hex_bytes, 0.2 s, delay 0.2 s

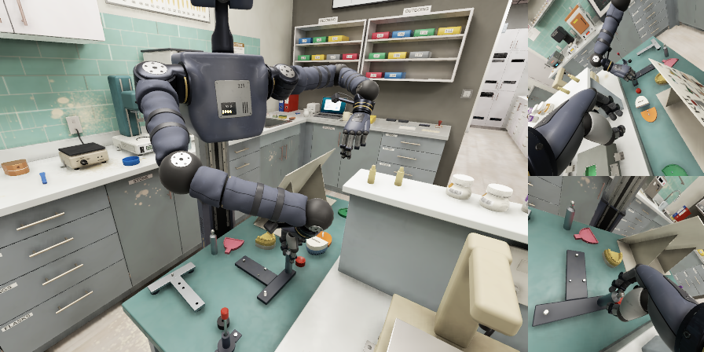R 78 488 564, 0 100 0, -25 0 97, 17, tips 15 29 125, 24 62 125, 6 61 126, -10 40 66, -22 39 59. L 286 256 797, 0 100 0, 50 0 86, 16, tips 15 -32 124, 23 -62 125, 6 -63 125, -10 -40 66, -21 -39 59. Base. Camera 566, 0 39 92, 100 -1 0

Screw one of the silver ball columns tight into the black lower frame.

7F48007F3801801CF5FF18078297F17FC7E47F88007E87F88008007EF8008007F3800800800800800800D57800800800800800800800800800800800800800800800800800800
